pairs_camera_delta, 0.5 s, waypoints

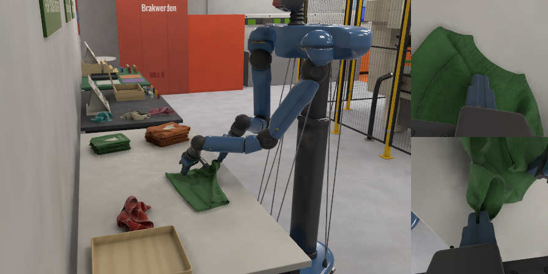R 76 111 1955, -48 83 28, -88 -46 -14, 3. L -109 178 1954, -35 67 65, 66 -32 68, 0. Base. Camera 800, 0 -95 -31

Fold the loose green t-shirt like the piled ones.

R: position x=+20 y=+14 z=+16 rotation rx=+0.0 ry=+2.4 rz=+4.1 grip=-3 | L: position x=+0 y=+1 z=+1 rotation rx=+0.5 ry=+0.0 rz=-0.3 | base forward=+0 left=+0 turn_left=+0.0
